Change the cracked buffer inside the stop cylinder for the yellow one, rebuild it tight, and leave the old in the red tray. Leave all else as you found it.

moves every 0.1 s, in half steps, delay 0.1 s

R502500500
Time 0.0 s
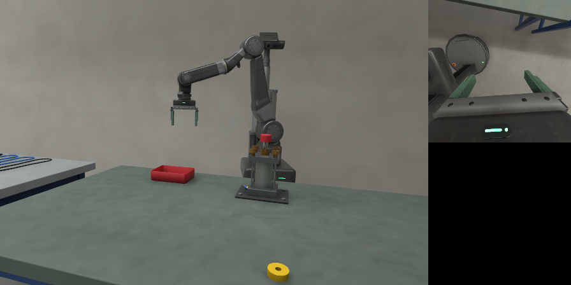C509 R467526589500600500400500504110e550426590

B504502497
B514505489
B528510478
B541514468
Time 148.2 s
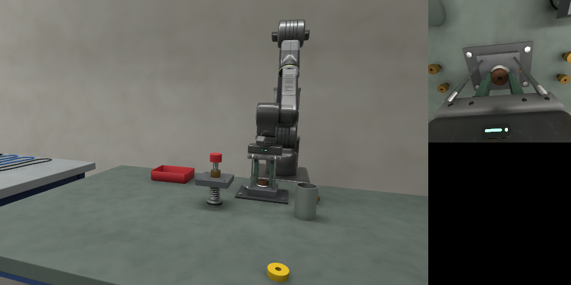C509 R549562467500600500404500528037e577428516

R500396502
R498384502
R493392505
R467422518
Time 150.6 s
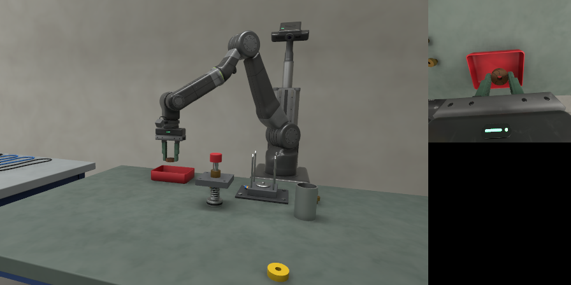C509 R463555507500600499403501523037e533439524

hold
hold
hold
R504500499
R504500497
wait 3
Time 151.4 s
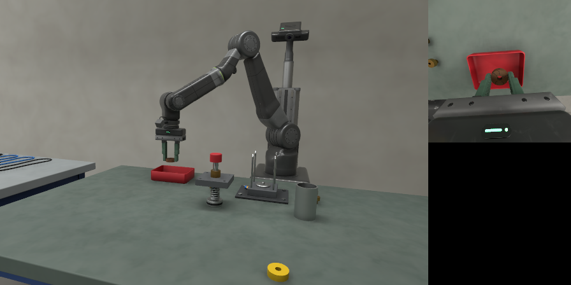C509 R463556507500600500403501523037e533439524

R509506505
R515518507
R517532507
R515544505
R511554504
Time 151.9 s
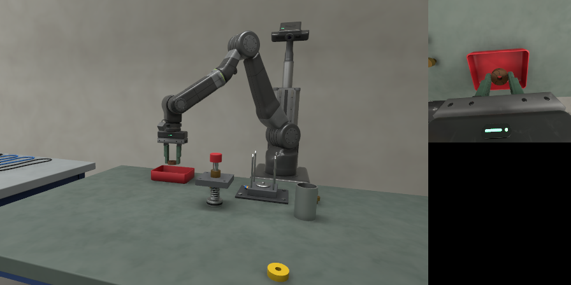C509 R465561508500600499403501523037e531440523

R504556501
R502546502
R502530500500500502500
R502514500
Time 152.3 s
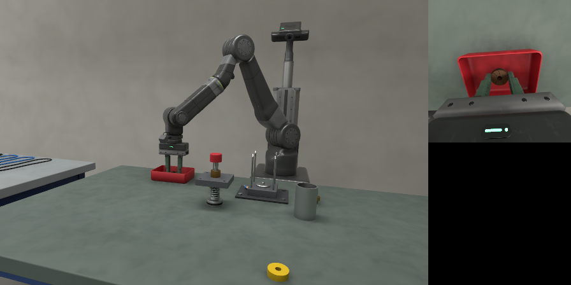C509 R466572508501600500403501523037e526444520

R504504501500498500513
hold
R502498502500498500500
R500498500
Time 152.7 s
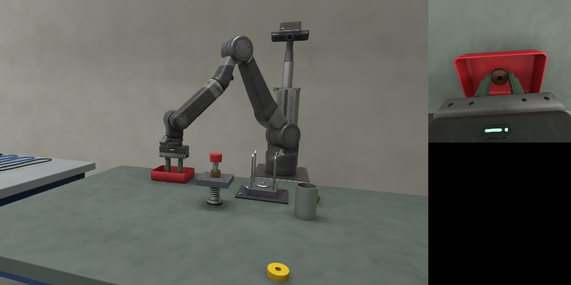C509 R466573508500600500402500522050e526445520

hold
hold
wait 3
R502482502500500500505
R504460499
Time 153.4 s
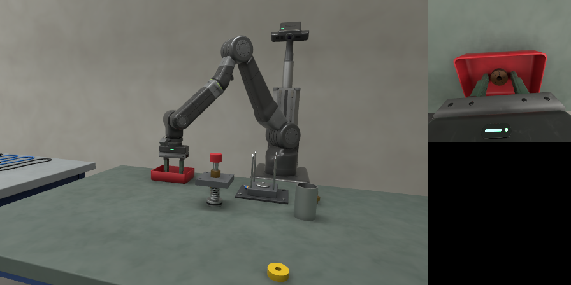C509 R466573508500600500402500522050e527444521

R505424495
R508398488
R517388469
R527394445500498500500
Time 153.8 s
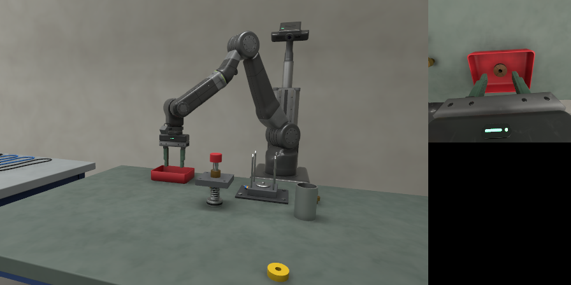C509 R467556506500600500402500522055e538436524

R539408420
R546426405
R551444396
R552456392500498500500
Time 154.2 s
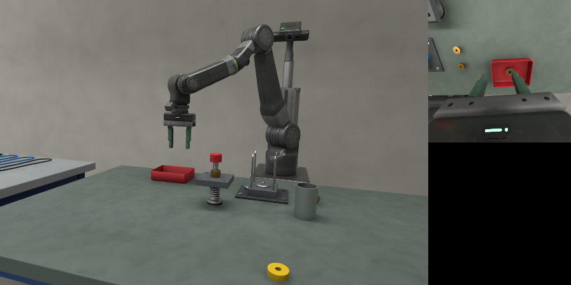C509 R476537489500600500402500521055e549432522

R554466387
R555474385
R557480385
R557486385
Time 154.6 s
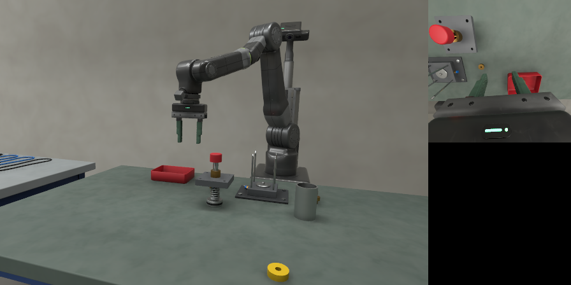C509 R487530464500600501402500520055e555433514

R555490383
R555492383
R557494383
R557498385498498500500
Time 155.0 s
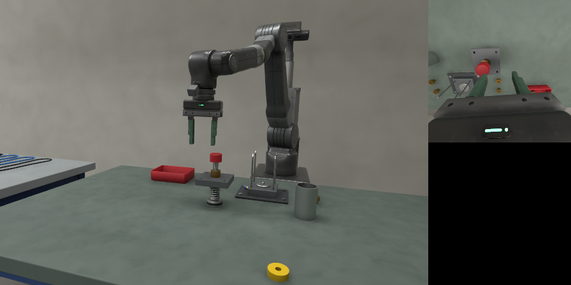C509 R501528436500600501402500520055e558437502

R557502385
R555504385
R555508385
R555512385
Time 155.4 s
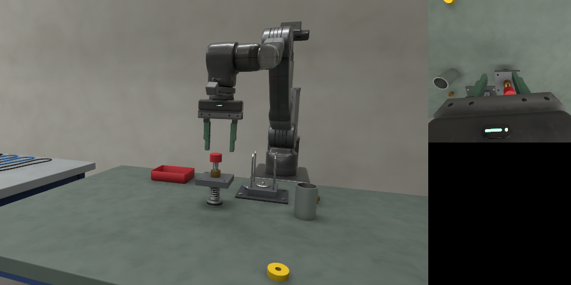C509 R513530411499600500402499519055e561446487

R556518387500498498500
R556524387
R554532389498498500500
R552542392
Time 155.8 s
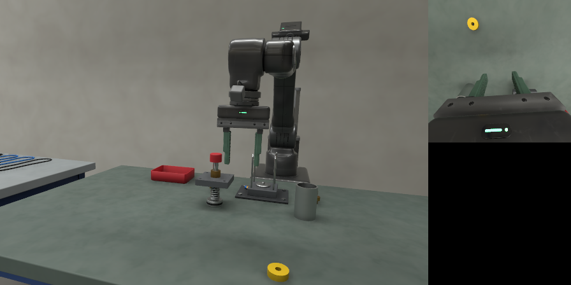C509 R525535386500600501402500518055e564461469

R548558400
R543574409
R532588429
R524594451
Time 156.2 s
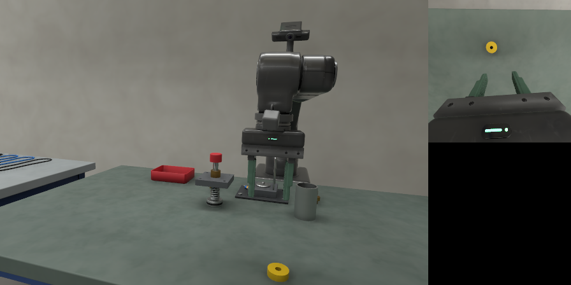C509 R534548368500600501402500518055e568484453

R510576476
R505550493
R500522502
hold
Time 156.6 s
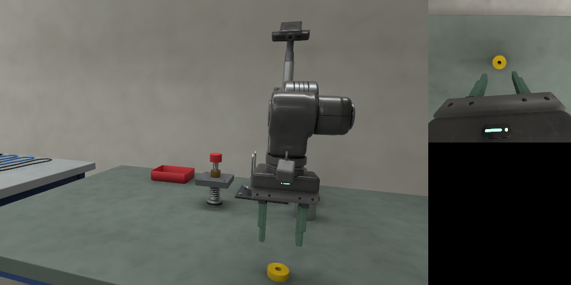C509 R537563363500600500402500518055e568492450

hold
R500498502500498500500
hold
hold
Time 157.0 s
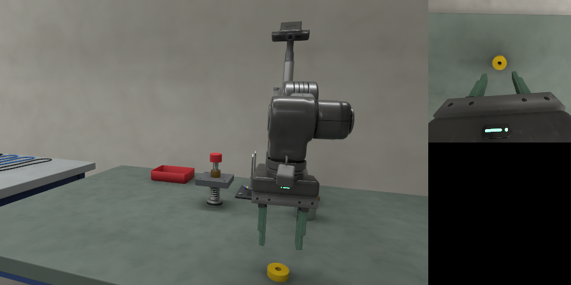C509 R537563363500600500401500517055e568492450

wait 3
R499498504
hold
R499496504
hold
hold
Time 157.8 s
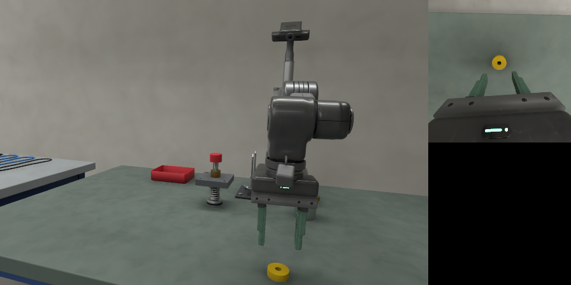C509 R536563364500600500401500517055e568491450

R496504489490500502500
R494514477482500503500
R494530479486500502500
R498544486492500501500
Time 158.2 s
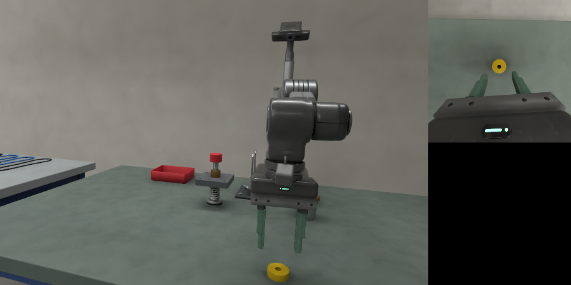C509 R536566360498600492401500517055e568491450

R499546492
R500534498
R500518502
hold
